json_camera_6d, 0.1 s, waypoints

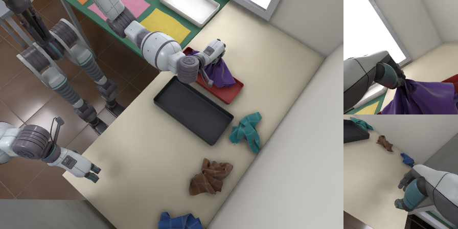R -322 204 920, -1 34 94, 83 53 -18, 39, tips 21 28 153, 30 88 155, 6 88 155. L 217 -277 1101, 34 -10 93, -53 80 28, 0, tips 21 -48 154, 31 -64 155, 6 -62 155. Base. Camera 1047, 0 -34 -94
{"right": {"position": [-0.322, 0.204, 0.920], "rotation": [0.564, -0.775, 0.285, 0.826, 0.533, -0.184], "gripper": 0.039, "thumb": [0.021, 0.028, 0.153], "index": [0.030, 0.088, 0.155], "middle": [0.006, 0.088, 0.155]}, "left": {"position": [0.217, -0.277, 1.101], "rotation": [0.777, 0.590, -0.221, -0.530, 0.802, 0.277], "gripper": 0.000, "thumb": [0.021, -0.048, 0.154], "index": [0.031, -0.064, 0.155], "middle": [0.006, -0.062, 0.155]}, "base": [0.000, 0.000, 0.000]}

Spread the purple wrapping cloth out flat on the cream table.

{"right": {"position": [-0.322, 0.204, 0.920], "rotation": [0.564, -0.775, 0.284, 0.826, 0.533, -0.184], "gripper": 0.038, "thumb": [0.022, 0.029, 0.153], "index": [0.030, 0.088, 0.155], "middle": [0.006, 0.088, 0.154]}, "left": {"position": [0.216, -0.276, 1.101], "rotation": [0.777, 0.590, -0.222, -0.531, 0.802, 0.272], "gripper": 0.000, "thumb": [0.023, -0.070, 0.147], "index": [0.029, -0.049, 0.150], "middle": [0.007, -0.056, 0.152]}, "base": [0.000, 0.000, 0.000]}
